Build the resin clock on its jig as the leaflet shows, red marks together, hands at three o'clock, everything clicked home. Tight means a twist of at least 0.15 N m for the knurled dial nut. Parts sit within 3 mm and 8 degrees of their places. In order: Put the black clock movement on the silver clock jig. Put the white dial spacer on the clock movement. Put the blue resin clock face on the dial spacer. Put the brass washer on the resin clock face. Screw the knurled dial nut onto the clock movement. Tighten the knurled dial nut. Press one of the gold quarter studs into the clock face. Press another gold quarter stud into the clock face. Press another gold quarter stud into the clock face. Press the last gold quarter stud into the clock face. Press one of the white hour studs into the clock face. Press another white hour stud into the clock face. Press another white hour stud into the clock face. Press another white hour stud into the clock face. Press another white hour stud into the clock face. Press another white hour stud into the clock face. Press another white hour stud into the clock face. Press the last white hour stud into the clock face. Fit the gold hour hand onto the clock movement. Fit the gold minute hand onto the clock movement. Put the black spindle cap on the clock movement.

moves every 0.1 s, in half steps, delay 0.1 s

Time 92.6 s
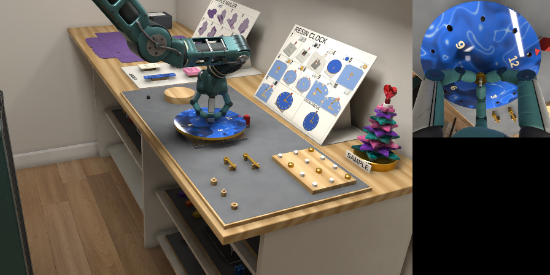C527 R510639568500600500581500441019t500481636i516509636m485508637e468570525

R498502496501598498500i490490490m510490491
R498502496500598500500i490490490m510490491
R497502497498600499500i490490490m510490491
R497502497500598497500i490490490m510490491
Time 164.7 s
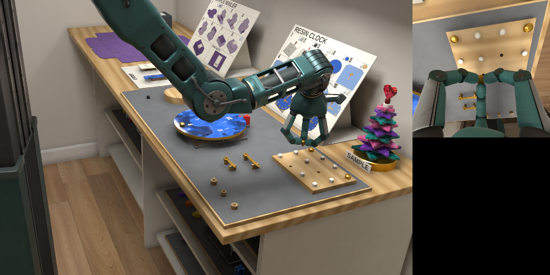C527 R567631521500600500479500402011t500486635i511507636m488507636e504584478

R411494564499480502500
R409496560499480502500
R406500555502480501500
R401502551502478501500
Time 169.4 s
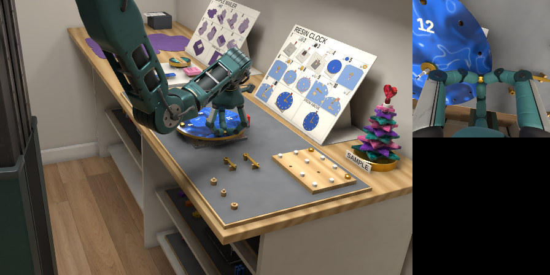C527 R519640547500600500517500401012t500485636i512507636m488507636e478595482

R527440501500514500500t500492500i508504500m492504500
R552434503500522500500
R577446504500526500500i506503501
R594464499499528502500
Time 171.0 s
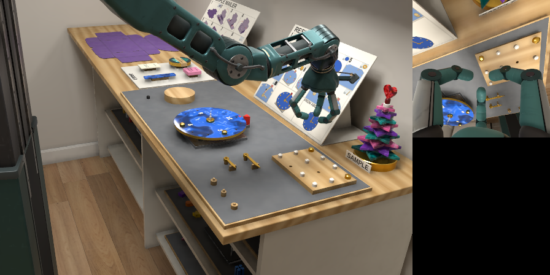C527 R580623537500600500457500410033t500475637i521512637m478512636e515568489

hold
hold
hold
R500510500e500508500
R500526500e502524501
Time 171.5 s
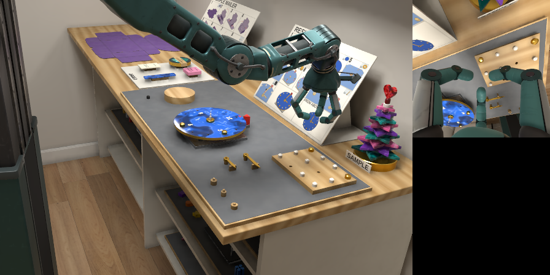C527 R580623537500600500457500410033t500475637i521512637m478512636e515568489

R500542500e500538500
R500550500e500542500
R500546500e500540500
R500540500e500538500
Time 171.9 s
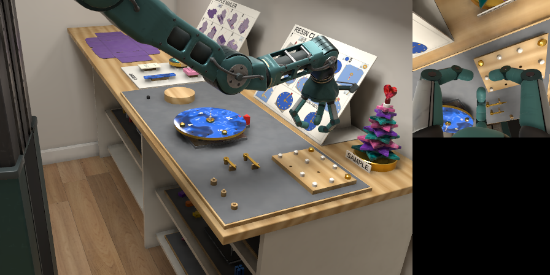C527 R580631537500600500457500410033t500475637i521512637m478512636e515575489

R500532500e502538501
R500518500e502532501
hold
hold
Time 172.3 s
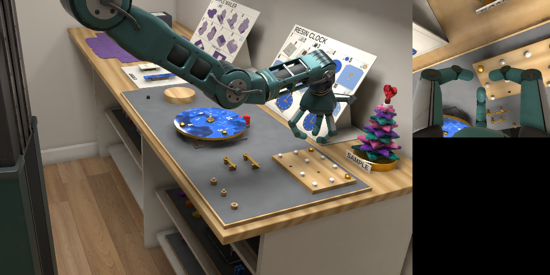C527 R580638537500600500457500410033t500475637i521512637m478512636e515583489

hold
hold
R498512499
R498524499
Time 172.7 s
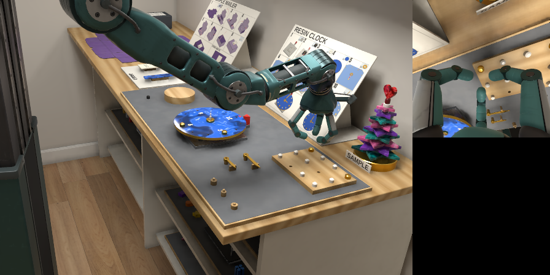C527 R580637537500600500457500410033t500475637i521512637m478512636e515583489

R498518499499500502500
R500506500
hold
hold
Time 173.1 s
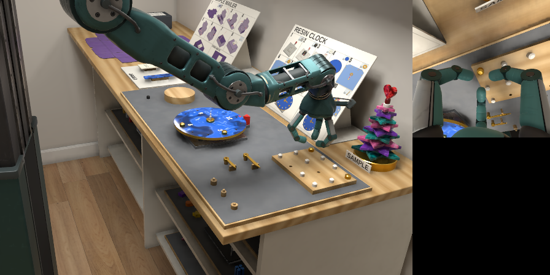C527 R580640537500600500457499410033t500475637i521512637m478512636e515583489

hold
R502514501t500504500i497498500m504498501
R502528501t500504498i496498498m504498498
R502532501t500502500i498499500m501499500
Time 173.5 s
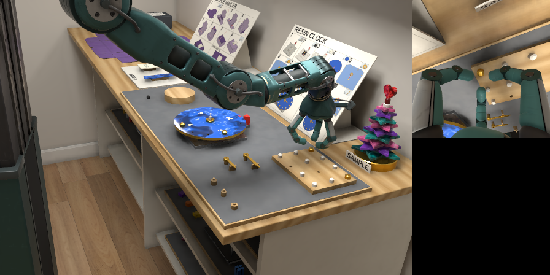C527 R580643537500600499457499410027t500478636i519511636m481511636e515582490

R502528501t500501499i497498499m503499499
R502516501t500505497i493496496m507496496
Rt500500499i498499500m501499500
Rt500504498i495497497m505497497
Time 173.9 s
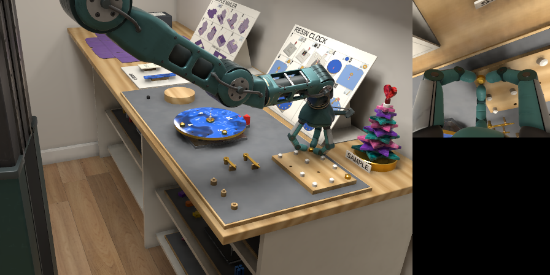C527 R581647537499600499457499410019t500481634i515508634m485509634e516581490

Rt500498503i504502503m497502503
Rt500500502i500500502m500500502
Rt500503502i498499503m501499503
Rt500505500m503498501
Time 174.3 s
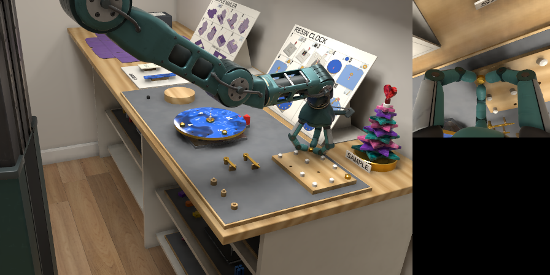C527 R581647537500600500457499410020t500481636i515509636m484509636e516581490

Rt500505500i496498500m504498500
Rt500505500i495497500m504497500
Rt500501499i497498498m502499498
Rt500505496i492495493m508495494
R500502500t500509493i486492488m513492489
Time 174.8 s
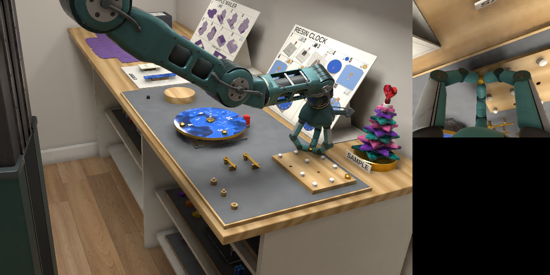C527 R581647537500600500457499410012t500485637i512507638m487507637e516581490

R500498500t500511492i485492487m514492488
R499476502500498500500t500510493i486492488m514492489
R495454506500494500500
R479440526500488500500
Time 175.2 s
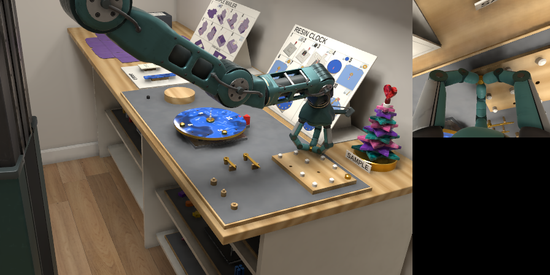C527 R581645537500600500457499410011t500486636i511506636m488507636e516581490

R458436548500484500500
R440448567500480500500
R428466576500478500500
R422480576499480502500
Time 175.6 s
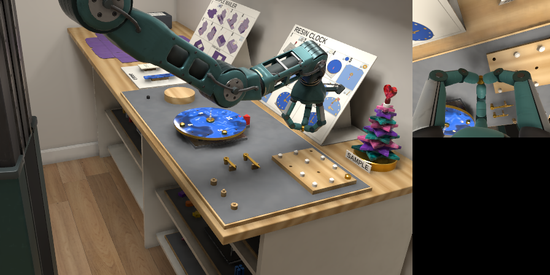C527 R571632549501600500470500405011t500486636i511506636m488507636e510583496

R419488574500480503500
R415494570502478501500
R412498567500478500500
R409500565500480500500
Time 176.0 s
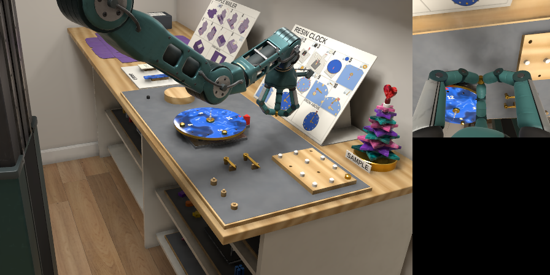C527 R555630562500600500483500401011t500486636i511506636m488507636e504585502

R407500561500480500500
R403500555502478501500
R401500551500478503500
R400500547499478502500
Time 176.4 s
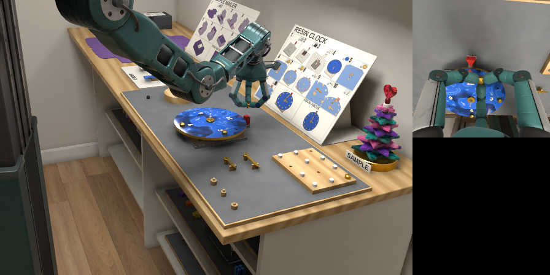C527 R533630577500600500501500400011t500486636i511506636m488507636e493588509

R399500544500480500500
R397500540502480501500
R398504533502478501500
R416514524500482500500
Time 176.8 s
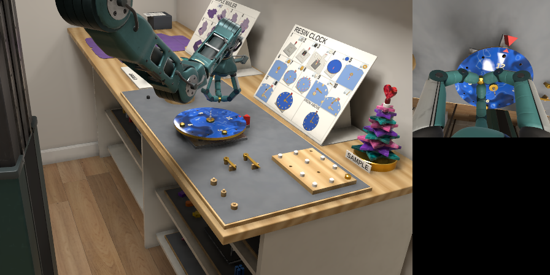C527 R511630586500600500516500401011t500486636i511506636m488507636e483590513

R438524516499486502500
R467526509
R490522502
R501514498
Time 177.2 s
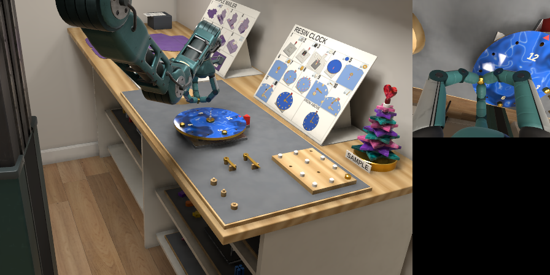C527 R499634589500600499525499403011t500486636i511506636m488507636e479591513

hold
hold
hold
hold
R500508500
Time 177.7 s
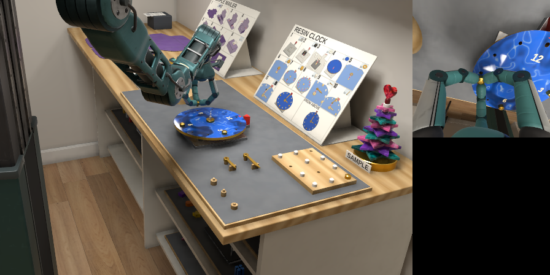C527 R500636589499600499524500403011t500486636i511506636m488507636e479592513

R501518498
R501522498501500498500
R501518498
R500510500
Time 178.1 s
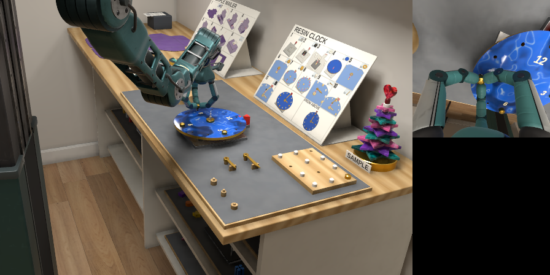C527 R500639589500600500524500403011t500486636i511506636m488507636e478593512

hold
hold
hold
R501504498
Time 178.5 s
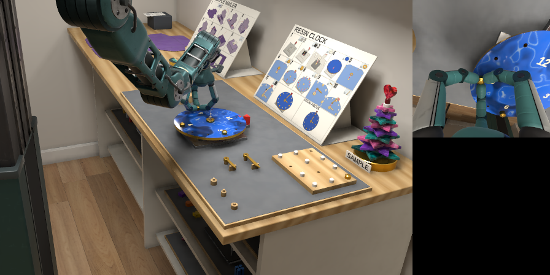C527 R500640589500600500524500403011t500486636i511506636m488507636e478593512

R503508497
R504512495
R504518493
R504522493
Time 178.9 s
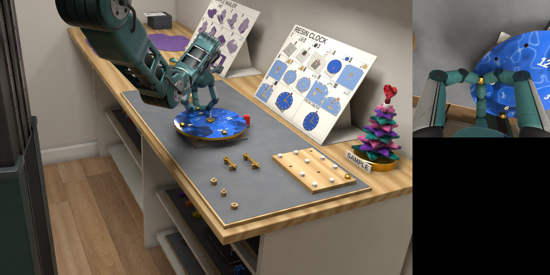C527 R500641589500600501524501403011t500486635i511506636m488507635e478593511

R505526491
hold
R505522491
R504514493
R503504497
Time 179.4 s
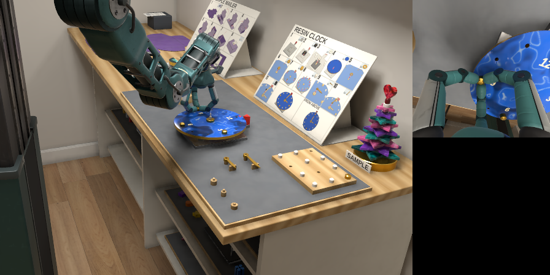C527 R500641589501600502524501403011t500486635i511506635m488507635e478594511

R501496498
R500492500
R500490500
hold
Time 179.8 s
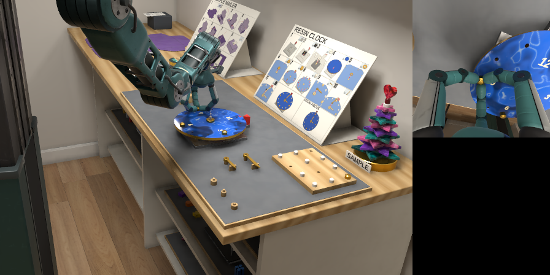C527 R500641589500600500524500403011t500486635i511506636m488507636e478593512

Rt500508495i487493490m512493491
Rt500506496i490494492m510494493
hold
R499498502
R499500502500498500500t500505497i492495494m508496495
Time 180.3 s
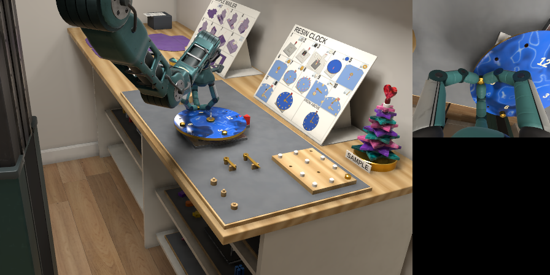C527 R500640589500600500524500403011t500486635i511506636m488507636e478593512

R499502502t500502499i497498498m503498498
R500504500t500499500i501500500m499500500
Rt500498500i501501500m499501500
R501498498t500498500i502501500m498501500
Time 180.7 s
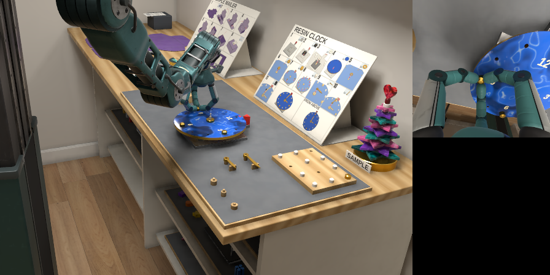C527 R500640589500600500525500403013t500485636i512507637m487508636e478593512

R508482496500504500500t500497500i502501500m498501500
R518466494500508500500t500494500i506504500m495503500
R549466484500514500500t500492500i508505500m493504500
R580478472500520500500
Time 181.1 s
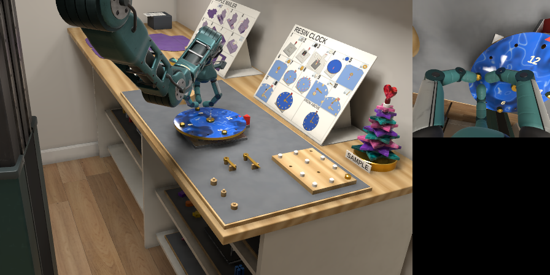C527 R503636588500600500521500402021t500480636i515509636m484509636e479593512

R599490464500524500500
R601496458500524500500t500499501
R599498454500524500500
R597500450500524500500
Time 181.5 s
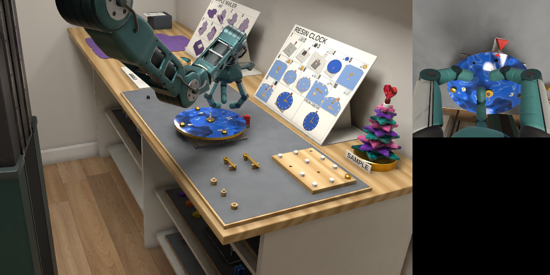C527 R523634580500600500504500400032t500475636i521512637m479512636e487591509

R595500446500524500500
R594500442500524500500
R591500440498524499500
R589500436498524499500
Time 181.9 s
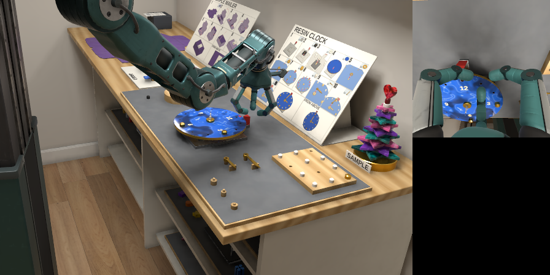C527 R546634567499600500484500401032t500475637i521512637m479512636e499589503

R584500432500524500500
R581500426500524500500
R578500424498524499500
R577500421498524499500
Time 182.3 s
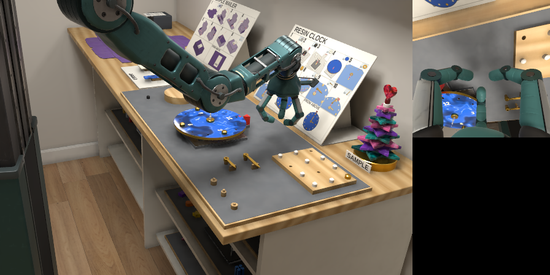C527 R564634551499600500466500406032t500475637i521512637m479512636e506588496

R573500420500524500500
R570500418501524498500
R565500414500522497500
R562500411498522499500
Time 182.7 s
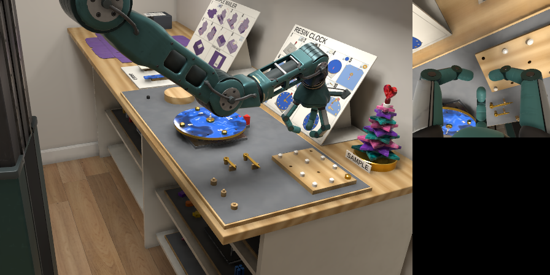C527 R579634534500600500451500413032t500475637i521512637m479512636e513587487

R559498409500524500500
R556500406500524500500
R551502402500524500500
R546506406498522499500
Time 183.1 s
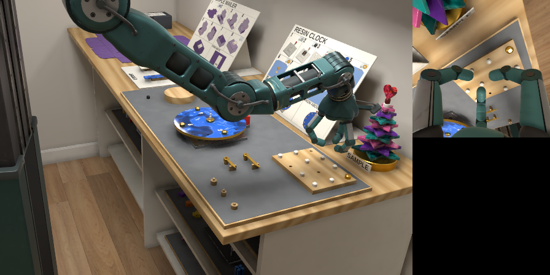C527 R591634513500600501436500423032t500475637i521512637m479512636e518585478

R535518425498518499500
R522528451498512499500
R509528476500506500500
R501524493
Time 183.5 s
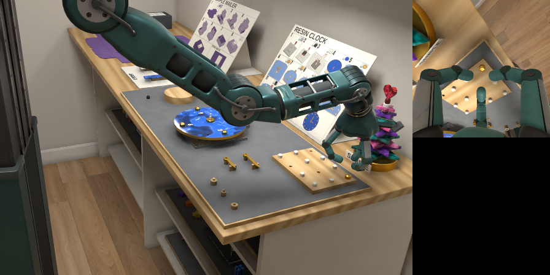C527 R596638502500600500429500430032t500475637i521512637m479512636e520584473

R500514500
hold
hold
hold
hold
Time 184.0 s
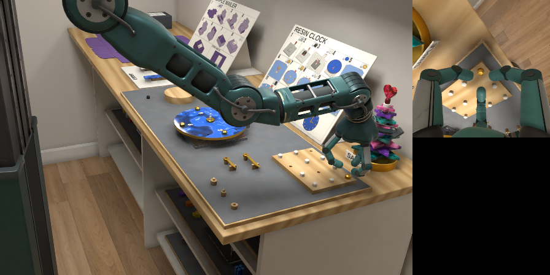C527 R596640502500600500429500430032t500475637i521512637m479512636e520584473

R500514500t500504500i497499500m502499500
R500528500t500503499i498499499m502499499
R500532500t500506497i493496496m507496496
R502528501t500500499i499499500m501500500
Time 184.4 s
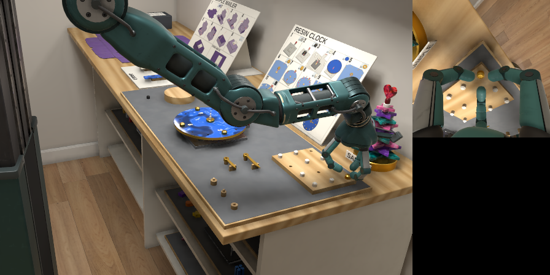C527 R596644502500600500429500430028t500478636i519511636m481511636e520584473

R502518501t500504498i494497497m505497498
R500506500t500499502i501501502m499501503
Rt500502500i497498499m503498499
Rt500498502i503502502m498501502
